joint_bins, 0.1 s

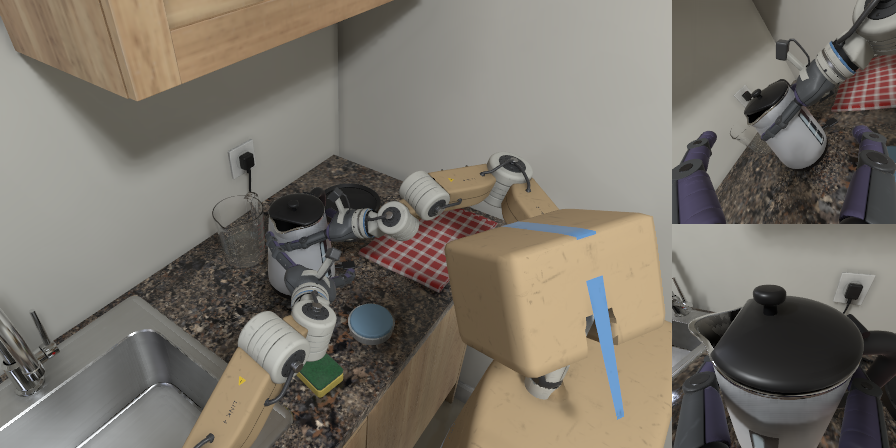R joints 104 43 -88 114 -47 -44 -141, 592 -179 165, 91 24 -34, 26 -97 0, 120, tips 0 -70 147, 0 67 148. L joints 83 13 -57 112 -54 -43 167, 475 -86 215, 63 -74 -25, -74 -47 -48, 126, tips 0 85 139, 0 -85 140. Torso joints 424. Camera 13 416 829, 49 -61 -62, -79 -61 -1

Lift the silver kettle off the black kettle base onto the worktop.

126 129 127 129 131 126 126 213 128 128 128 128 128 128 128 128 128 128 128 128 128 255 128 128 128 128 128 128 128
